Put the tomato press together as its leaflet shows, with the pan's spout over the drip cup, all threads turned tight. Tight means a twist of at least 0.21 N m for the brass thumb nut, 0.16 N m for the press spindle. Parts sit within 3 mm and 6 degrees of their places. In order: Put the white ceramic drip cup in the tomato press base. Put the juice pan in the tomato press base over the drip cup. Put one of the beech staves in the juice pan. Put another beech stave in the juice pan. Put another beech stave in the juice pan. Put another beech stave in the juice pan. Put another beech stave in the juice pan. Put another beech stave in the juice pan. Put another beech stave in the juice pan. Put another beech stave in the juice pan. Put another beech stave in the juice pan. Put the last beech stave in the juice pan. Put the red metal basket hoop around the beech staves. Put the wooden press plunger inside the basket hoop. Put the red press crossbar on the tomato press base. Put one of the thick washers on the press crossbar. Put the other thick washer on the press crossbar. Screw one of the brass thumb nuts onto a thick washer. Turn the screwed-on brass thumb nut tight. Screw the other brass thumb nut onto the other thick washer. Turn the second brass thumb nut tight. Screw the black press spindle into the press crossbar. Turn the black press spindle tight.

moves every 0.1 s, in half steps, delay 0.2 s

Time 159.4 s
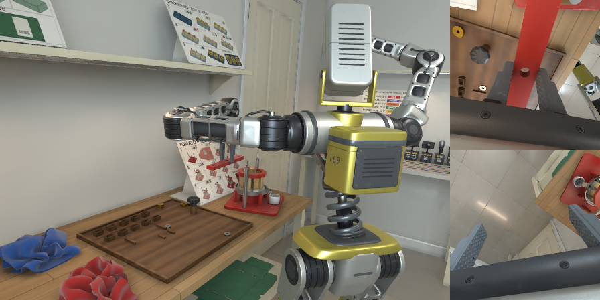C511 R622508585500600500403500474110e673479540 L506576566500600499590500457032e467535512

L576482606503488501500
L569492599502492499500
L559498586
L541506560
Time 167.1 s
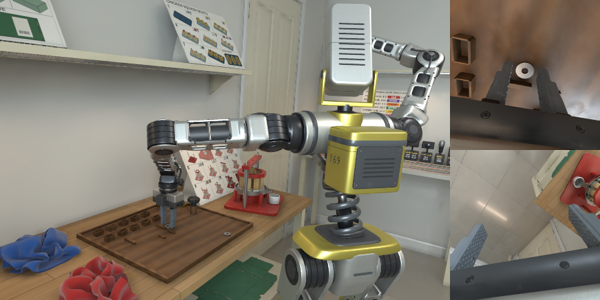C511 R623508585500600500403500474110e673479540 L450632524500600500582500443034e458540463

hold
L500500500498500501479
hold
hold
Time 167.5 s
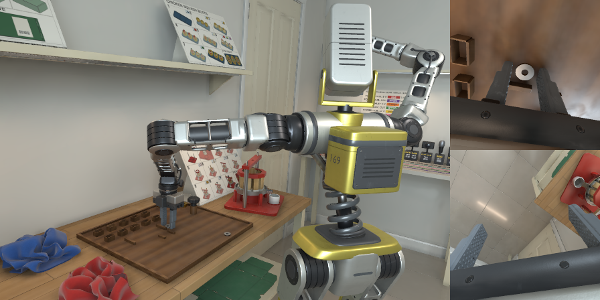C511 R623508585500600500403500474110e673479540 L450632524499600500582500443022e458540463

hold
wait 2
L501480502
L505458504
L516440511
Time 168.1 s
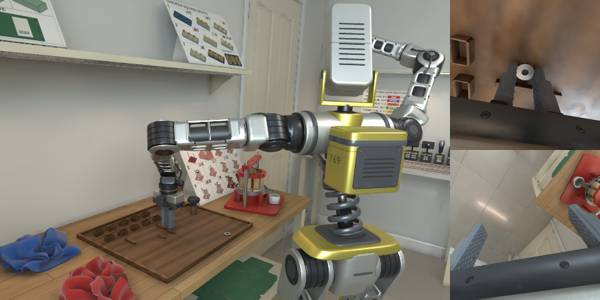C511 R623508585500600500403500474110e673479540 L451631525499600500582500443022e458540463

L531432521
L547430535499502498500
L562434544
L574436553500502500500
